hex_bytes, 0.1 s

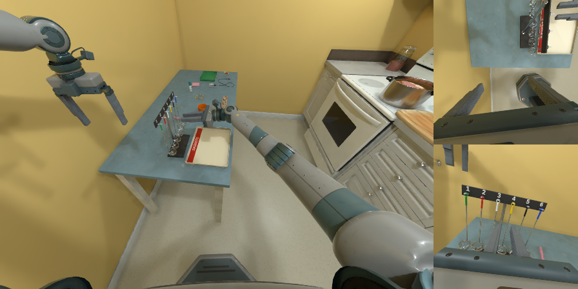R -177 474 652, -97 18 13, 12 -6 99, 25. L -416 332 433, 0 100 0, 100 0 3, 128. Camera 692, 0 73 69, 100 0 0

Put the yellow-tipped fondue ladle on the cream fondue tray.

8038068167C782982ECD0800800800800800800000
